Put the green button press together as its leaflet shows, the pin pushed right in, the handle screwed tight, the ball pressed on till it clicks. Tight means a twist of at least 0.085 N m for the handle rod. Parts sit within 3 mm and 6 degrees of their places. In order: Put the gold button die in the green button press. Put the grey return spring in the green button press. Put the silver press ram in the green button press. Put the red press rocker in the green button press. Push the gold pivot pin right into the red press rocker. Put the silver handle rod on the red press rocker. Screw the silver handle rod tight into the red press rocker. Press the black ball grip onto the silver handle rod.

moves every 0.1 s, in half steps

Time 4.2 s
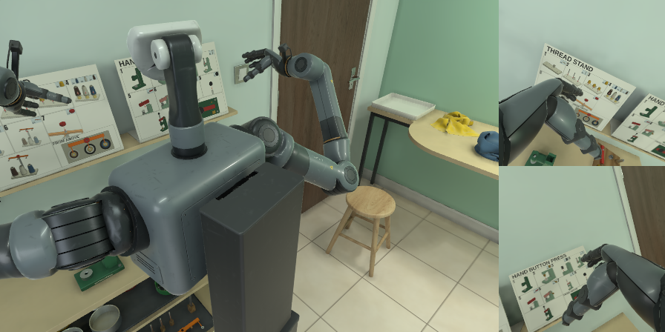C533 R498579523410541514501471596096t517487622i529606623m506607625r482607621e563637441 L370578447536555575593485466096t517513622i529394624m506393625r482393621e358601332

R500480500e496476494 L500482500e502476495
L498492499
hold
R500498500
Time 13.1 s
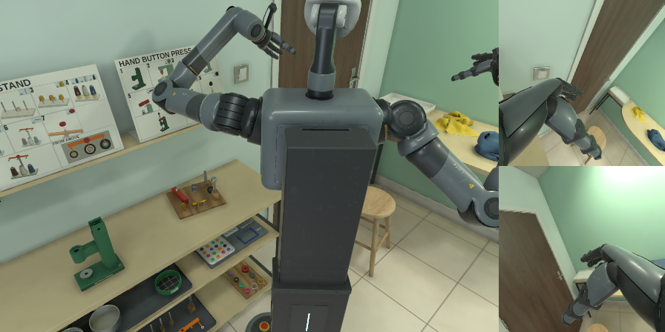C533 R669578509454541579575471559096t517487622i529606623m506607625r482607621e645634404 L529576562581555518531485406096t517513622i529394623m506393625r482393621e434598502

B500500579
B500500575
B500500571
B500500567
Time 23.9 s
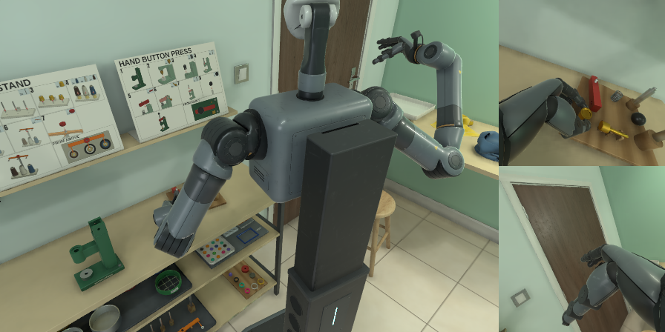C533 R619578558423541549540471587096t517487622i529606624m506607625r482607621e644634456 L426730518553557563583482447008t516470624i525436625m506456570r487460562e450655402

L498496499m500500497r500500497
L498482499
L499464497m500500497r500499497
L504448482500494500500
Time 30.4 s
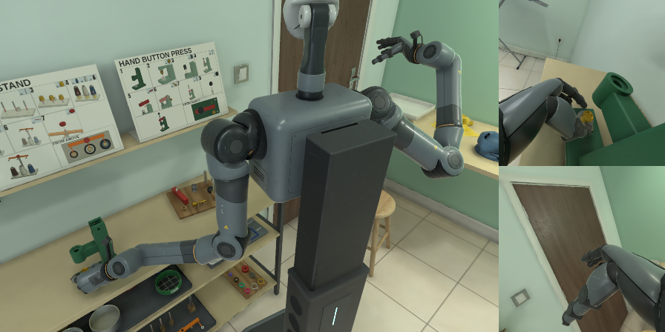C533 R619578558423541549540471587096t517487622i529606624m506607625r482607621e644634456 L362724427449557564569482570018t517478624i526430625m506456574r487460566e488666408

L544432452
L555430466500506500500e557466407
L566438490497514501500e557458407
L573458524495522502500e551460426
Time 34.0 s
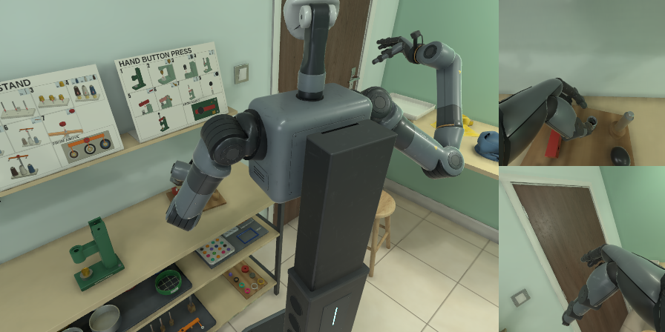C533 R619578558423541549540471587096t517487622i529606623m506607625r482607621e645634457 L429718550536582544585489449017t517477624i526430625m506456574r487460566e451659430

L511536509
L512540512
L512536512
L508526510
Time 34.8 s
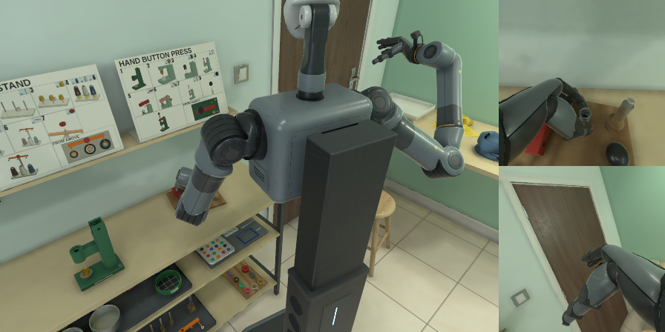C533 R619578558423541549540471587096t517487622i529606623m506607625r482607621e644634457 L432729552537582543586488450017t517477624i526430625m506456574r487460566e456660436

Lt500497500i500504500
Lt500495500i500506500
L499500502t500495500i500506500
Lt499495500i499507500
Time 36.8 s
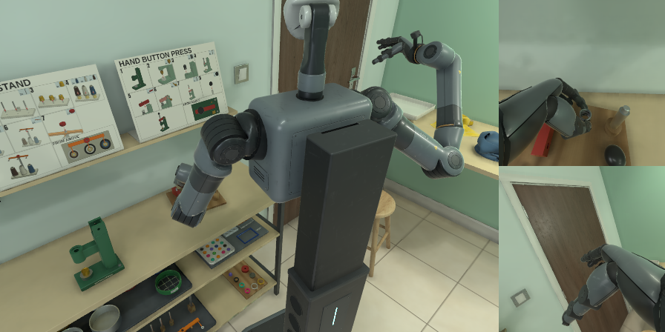C533 R619578558423541549540471587096t517487622i529606623m506607625r482607621e644634457 L431722552536582543586489450010t516472624i525437625m506455565r487458558e453659433

L463432450499494502500
L450442436499492502500
L443448428499490502500
L441450427499490502500e470478431
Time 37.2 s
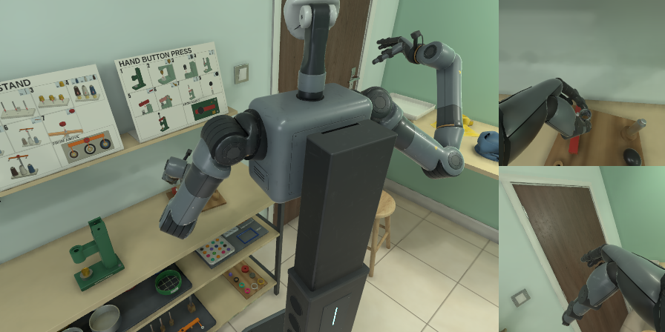C533 R619578558423541549540471587096t517487622i529606623m506607625r482607621e644634457 L421708539532583545589490456010t516472624i525437625m506455565r487458558e448657419

L441450427499492502500
L443450428497492501500
L444454424497490501500
L443456422499490502500
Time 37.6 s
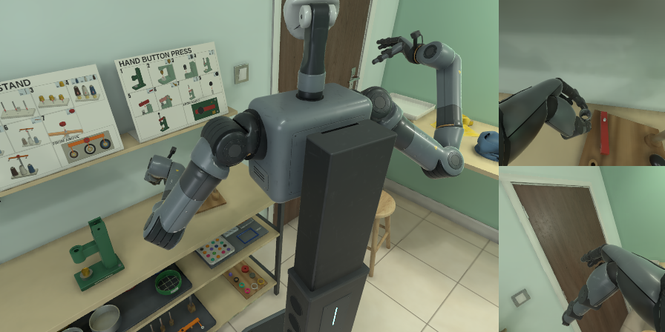C533 R619578558423541549540471587096t517487622i529606623m506607625r482607621e644634457 L408697523527584546592491462010t516472624i525437625m506455565r487458558e443651404

L444460420499490502500
L444462420499490502500e488462435
L445466418499490502500e489458436
L444468415499490502500
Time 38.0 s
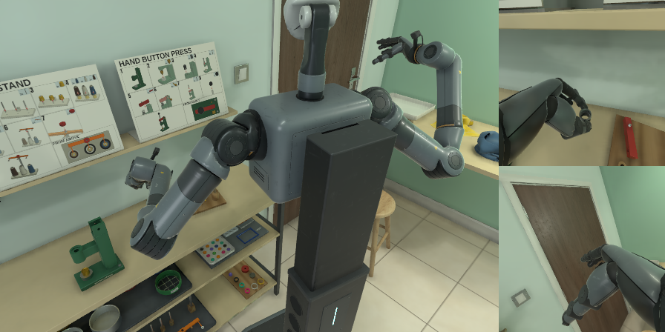C533 R619578558423541549540471587096t517487622i529606623m506607625r482607621e645635457 L396689505522585548595492470010t516472624i525437625m506455565r487458558e441644390

L445472414497490501500
L447474413497490501500
L447476413499490502500
L447478413498490504500
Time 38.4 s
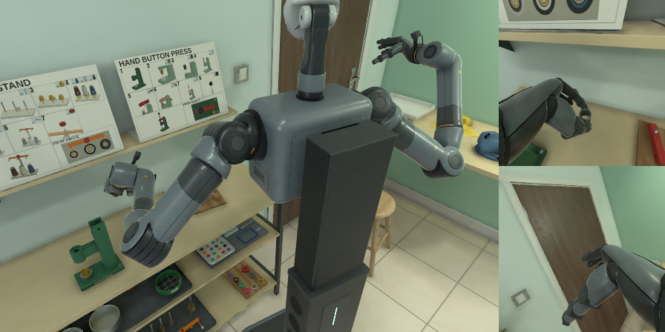C533 R619578558423541549540471587096t517487622i529606623m506607625r482607621e645634457 L384683486518585549597493477010t516472624i525437625m506455565r487458558e442635377

L447480413498490504500
L448480411499490502500e512454455
L446478410497490501500
L448478411497490503500
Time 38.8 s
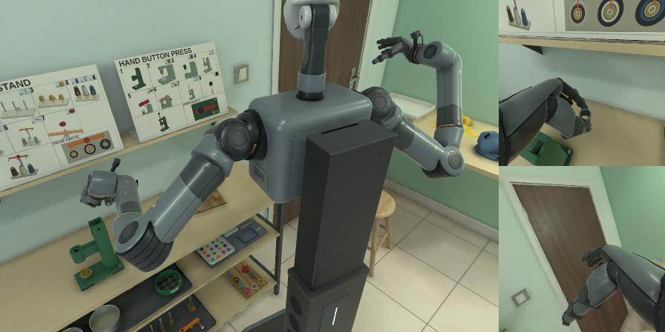C533 R619578558423541549540471587096t517487622i529606623m506607625r482607621e645634457 L372678467513586549599495484010t516472624i525437625m506455565r487458558e445625367

L448478411498490504500
L448480411499490502500
L451488410499488502500
L457504410498488504500t503493498
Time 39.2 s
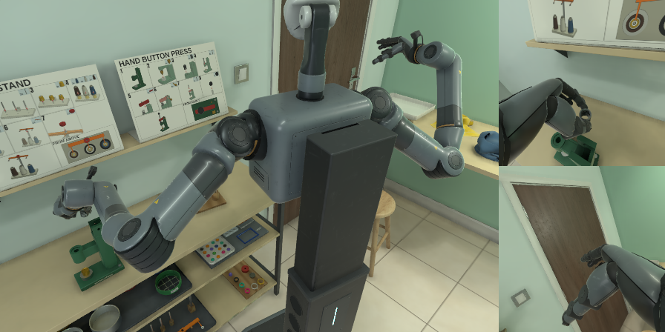C533 R619578558423541549540471587096t517487622i529606623m506607625r482607621e645634457 L361674447507587549600496492010t516472624i525437625m506455565r487458558e449618361

L474536418497488503500e524498485
L492564430499490502500
L503578449499492502500
L509574471499494502500
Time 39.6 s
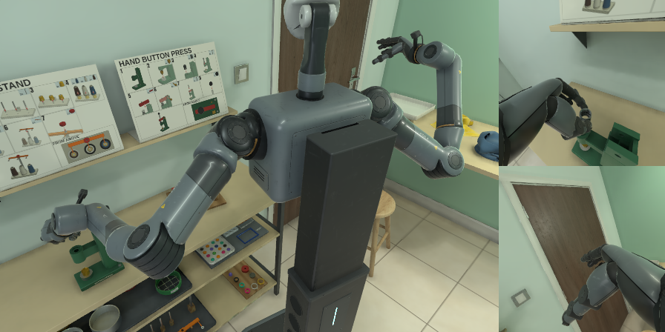C533 R619578558423541549540471587096t517487622i529606623m506607625r482607621e644634456 L358686431502587548600498499010t518472623i525437625m506455565r487458558e454621359

L505544489
L502516496
hold
hold
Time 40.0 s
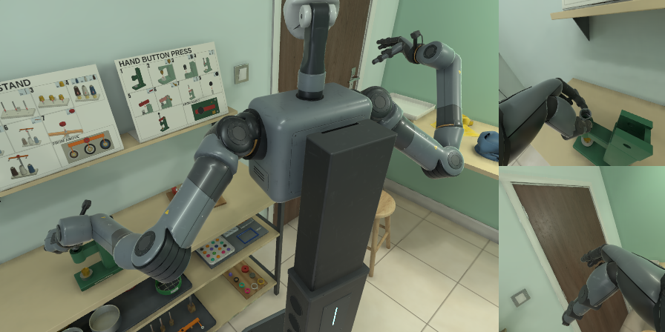C533 R619578558423541549540471587096t517487622i529606624m506607625r482607621e644634456 L359692430501588548600498501010t518472623i525437625m506455565r487458558e456625360

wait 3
L499500497
hold
hold
L500498500
Lt500493499
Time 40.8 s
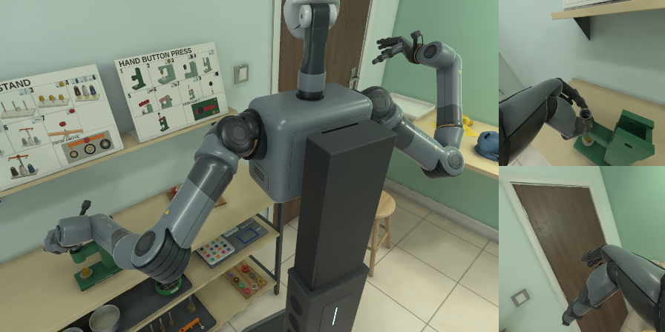C533 R619578558423541549540471587096t517487622i529606623m506607625r482607621e644634456 L358692430501588548600498501010t518472623i525437625m506455565r487458558e456625360

L500502500499500502500
L497508501500500504500
L497512501500500504500
L498510499
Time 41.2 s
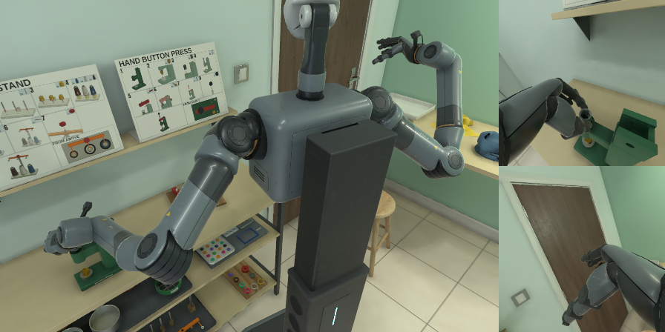C533 R619578558423541549540471587096t517487622i529606624m506607625r482607621e644634456 L358693430499588548600500501010t516472624i525437625m506455565r487458558e457627361

L502506501
L503504503503500499500
L502504501508500493500
L495506496515500482500
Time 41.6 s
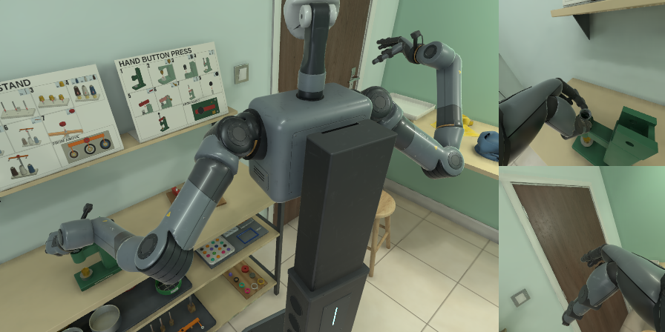C533 R619578558423541549540471587096t517487622i529606623m506607625r482607621e644634456 L358694430501586550600499501010t516472624i525437625m506455565r487458558e456627361

L493506492515500482500t501496499i499503499
Lt500501500i500501500
Li500499500
Lt500502500i500498500
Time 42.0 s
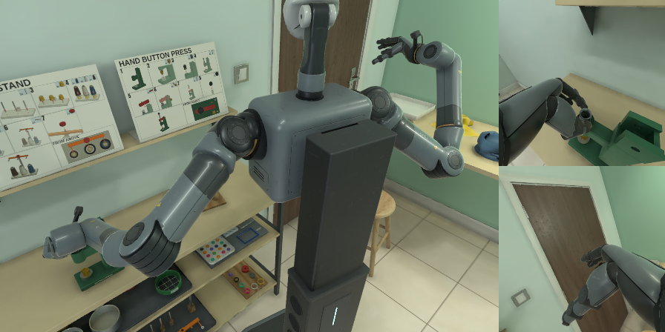C533 R619577558423541549540471587096t517487622i529606623m506607625r482607621e644634456 L358695429508582556600491500012t517474624i525436625m506455565r487458558e451620360

Lt500502500i500498500
L500500500501500498500t500503500i500497500
Lt500503500i500497500
Li500497500m500501505r500501504
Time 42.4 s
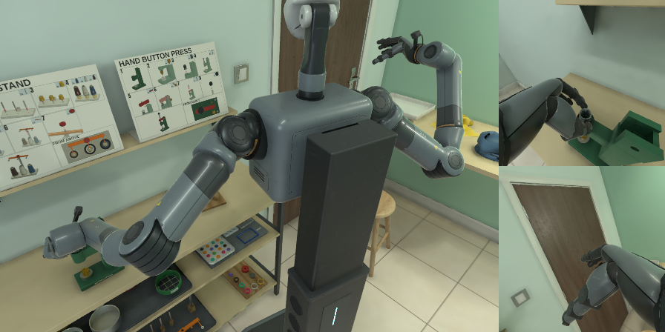C533 R619578558423541549540471587096t517487622i529606623m506607625r482607621e644634456 L358695429508582556599490500016t516476624i525433625m506455565r487458558e451620360

Lm500500506r500501505
Lm500500506r500501506
Lm500500505r500501505
hold
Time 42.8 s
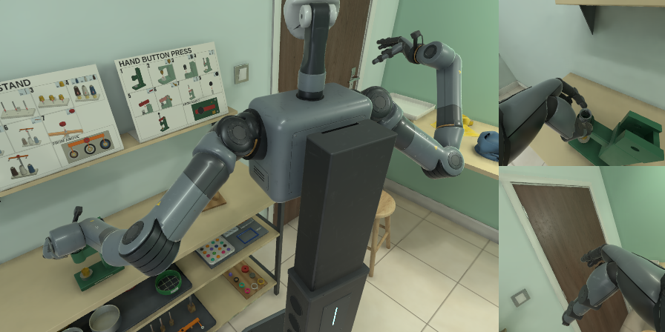C533 R619578558423541549540471587096t517487622i529606623m506607625r482607621e644634456 L358695429508582556599490500018t516477624i526431625m506456572r487459565e451620360

Lm500500503
Lr500500501
Lm500500501
L500488496
L498468486
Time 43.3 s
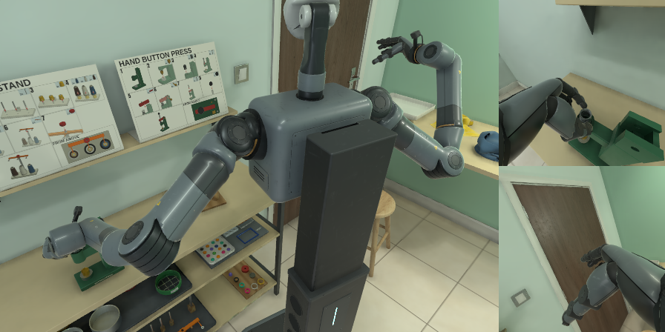C533 R619578558423541549540471587096t517487622i529606623m506607625r482607621e644634456 L358694429508582556599490500018t516477624i526431625m506456575r487460567e451619360

L495444472t500502500i500497500
L494422460e519456473
L506414472499504502500i500498500e534478474
L528422502497514503500e540504481
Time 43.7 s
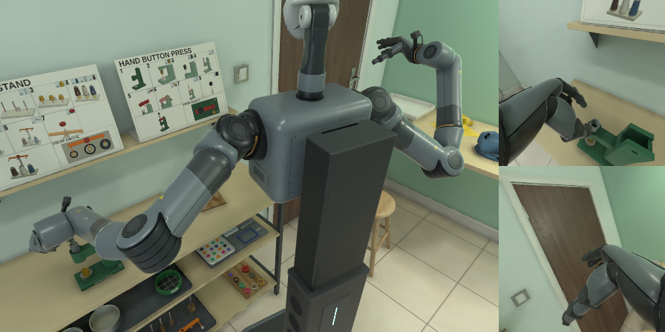C533 R619578558423541549540471587096t517487622i529606623m506607625r482607621e644634457 L357679422508583556600491499020t516479624i526428625m506456575r487460567e455611355

L547448537496522505500e535526491
L558484566495526506500e532558506
L564506582495526506500e522562514
L567512590495528506500e507538514
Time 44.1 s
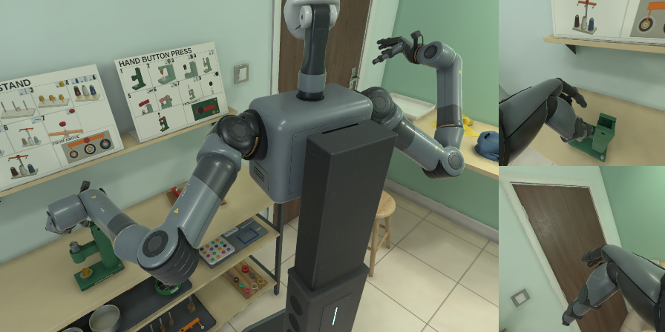C533 R619578558423541549540471587096t517487622i529606623m506607625r482607621e645634457 L369673434514585551598495482021t516479624i526428625m506456575r487460567e462621355

L568514588495528506500
L569512586496528505500
L567512585496528505500
L567512585495528506500
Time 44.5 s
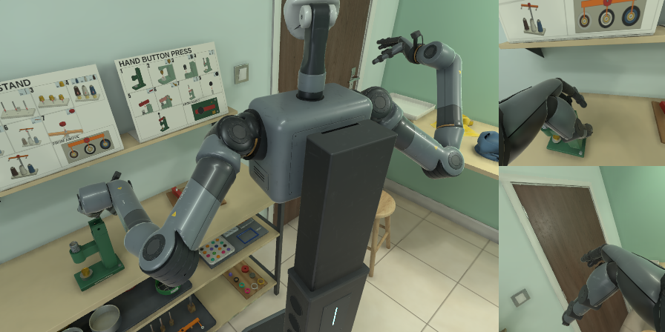C533 R619578558423541549540471587096t517487622i529606623m506607625r482607621e644634457 L384676453520588543593498462021t516479624i526428625m506456575r487460567e460625358

L567514585495528506500
L569514586495528506500
L569512586495528506500
L570512584495528506500
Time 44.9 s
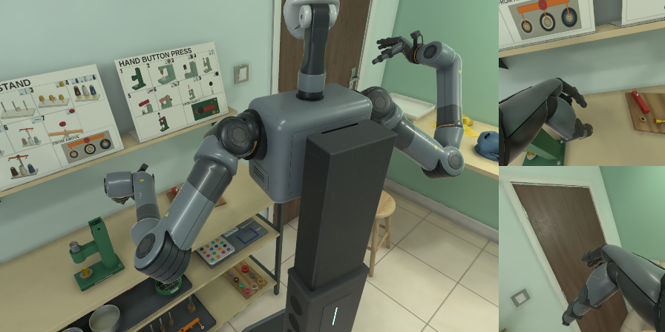C533 R619578558423541549540471587096t517487622i529606623m506607625r482607621e644634457 L399679471523591535583500444021t516479624i526428625m506456575r487460567e454629363

L570512584495528506500
L568512583496526505500
L570514584495526506500e457522551
L570514584495528506500e459522556
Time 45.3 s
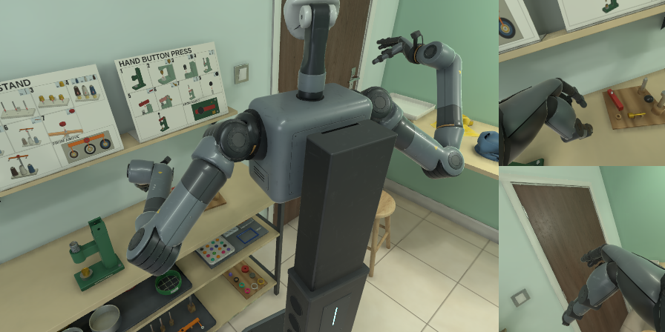C533 R619578558423541549540471587096t517487622i529606623m506607625r482607621e645634457 L414682489525593526570501428021t516479624i526428625m506456575r487460567e446634373

L570512584495528506500e462526564
L570512584495526506500
L570512582495526506500
L570512584496528505500
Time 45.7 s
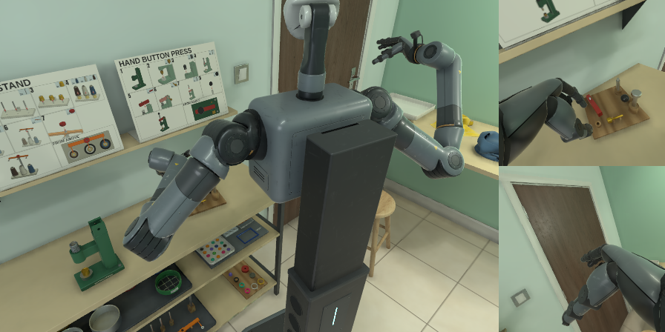C533 R619578558423541549540471587096t517487622i529606623m506607625r482607621e644634457 L430685508525595516553501415021t516479624i526428625m506456575r487460567e439641389

L570514584496528505500
L570514584495528506500
L572512583495528506500
L570512582495528506500
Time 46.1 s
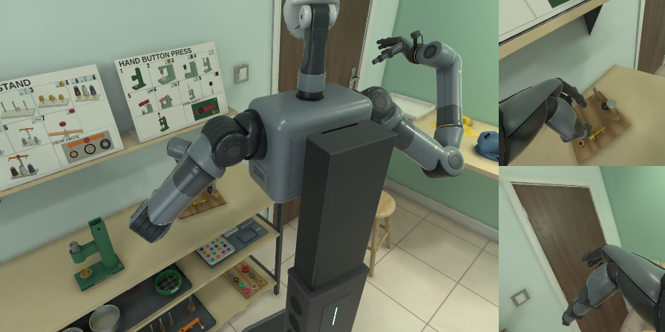C533 R619578558423541549540471587096t517487622i529606624m506607625r482607621e644634457 L445688526523597507534499406021t516479624i526428625m506456575r487460567e435646409

L562522572498522505500
L546538549498514504500
L528536526499508502500
L512518508
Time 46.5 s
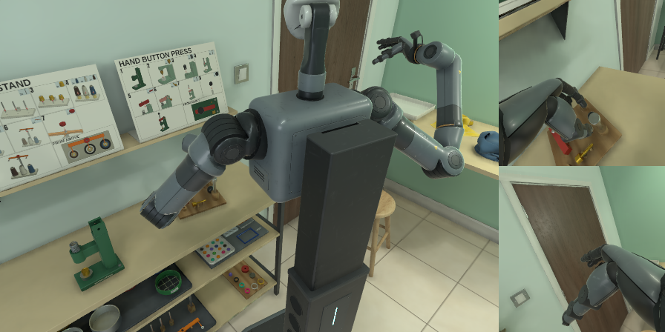C533 R619578558423541549540471587096t517487622i529606624m506607625r482607621e644634456 L455695537520598502522497402021t516479624i526428625m506456575r487460567e437650423

L501504498
hold
L498500499
L499500502
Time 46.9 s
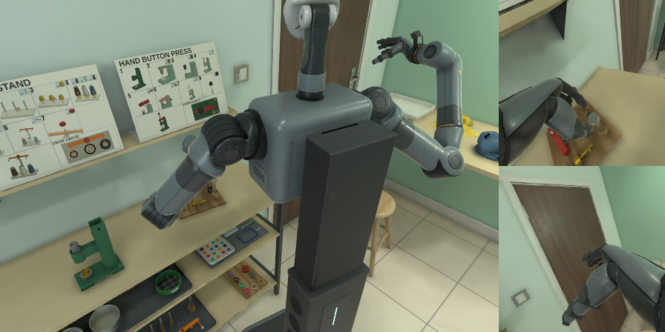C533 R619577558423541549540471587096t517487622i529606623m506607625r482607621e644634457 L456696537521598502522498402021t516479624i526428625m506456575r487460567e438650423

L501504503
L503520503
L506538507502500501500
L506544505
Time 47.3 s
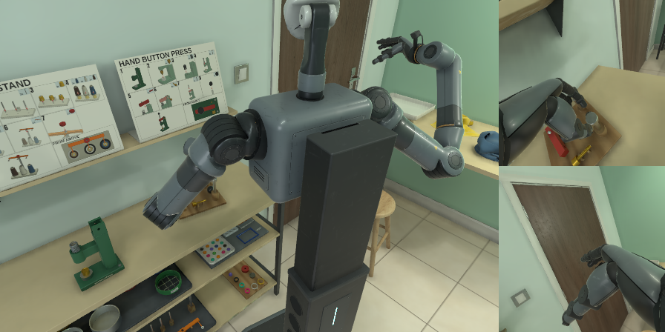C533 R619578558423541549540471587096t517487622i529606623m506607625r482607621e644634457 L456700538520598503522498402021t516479624i526428625m506456575r487460567e439651424

L505538502
L504526502
L502516501
hold
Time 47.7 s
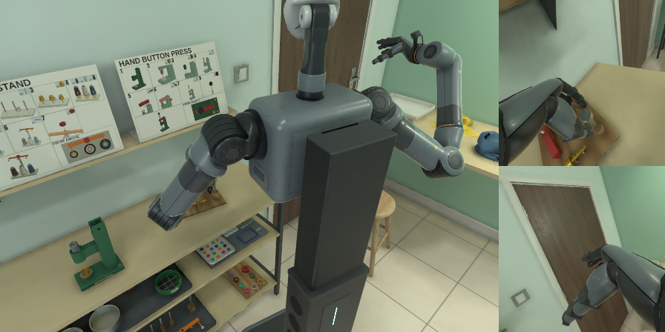C533 R619578558423541549540471587096t517487622i529606623m506607625r482607621e644634457 L457706539520598503522498402021t516479624i526428625m506456575r487460567e441653424

hold
L500500500
Lt500494500i499505500
hold
Lt500494500i499505500
